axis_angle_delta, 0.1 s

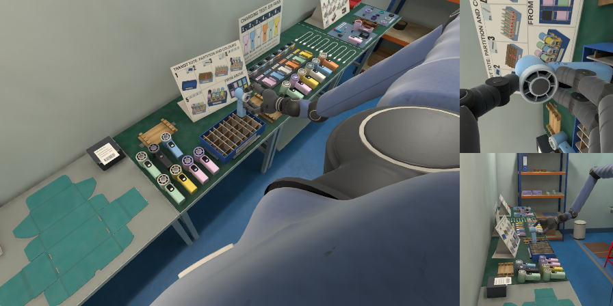R 678 -642 989, 93 12 -35, -36 7 -93, 42, tips 0 -31 176, 15 33 177, -15 33 178. Base. Camera 108 -57 1720, 43 -35 -83, -64 -77 0

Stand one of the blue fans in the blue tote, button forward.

position: -0.6 0.5 -0.7; rotation: -0.64 -0.76 0.00 3.2; gripper: 2.7; thumb: 0.0 2.2 -0.7; index: 0.0 -1.8 -0.5; middle: 0.0 -1.8 -0.5
base: 0.0 0.0 0.0
